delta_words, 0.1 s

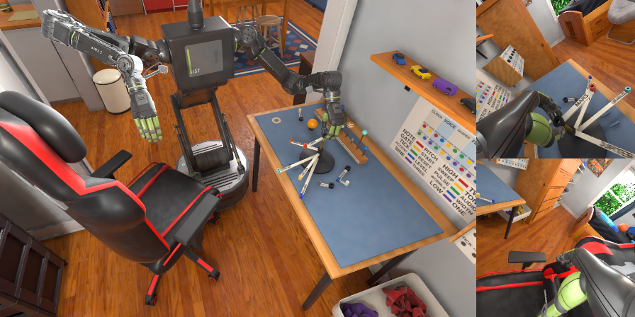R -305 616 711, 0 100 0, 39 0 -92, 96, tips 15 -12 123, 21 106 124, 4 106 125, -13 107 122, -28 104 102. L 362 733 799, -11 99 -7, -30 3 95, 16, tips 15 -32 124, 24 -63 126, 6 -63 125, -10 -43 56, -22 -41 51. Base. Camera 1604, 0 74 67, 100 1 0

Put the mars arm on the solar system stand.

R right 0t500500500 L down 4 close 15t502488497i499508498m500504499r500500500l500500500 B500500500
